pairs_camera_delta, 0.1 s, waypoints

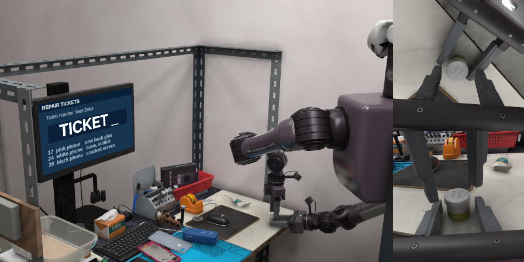R 309 357 1860, -92 4 39, 37 -24 90, 46. L 308 319 1849, -1 96 26, 9 26 -96, 48. Camera 850, 2 -96 -26

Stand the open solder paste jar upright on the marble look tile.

R: position x=+1 y=+0 z=+0 grip=-46 | L: position x=+0 y=+0 z=+1 rotation rx=+0.1 ry=-0.1 rz=-0.2 grip=-24
